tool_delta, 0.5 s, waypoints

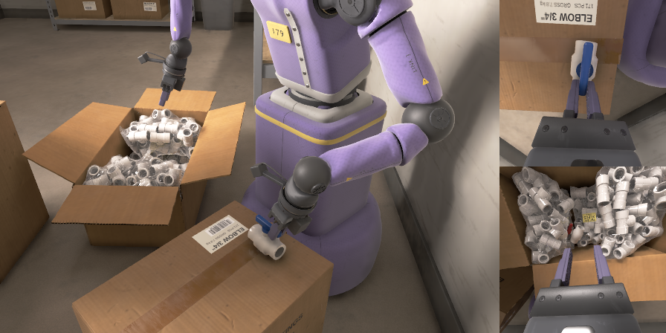R -271 500 1127, -39 92 3, 8 0 100, 33. L 54 544 573, -29 94 21, 77 10 64, 11. Camera 913, 0 56 83, 100 0 0

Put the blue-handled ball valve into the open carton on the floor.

R490435485498497507500 L541484473503513495489
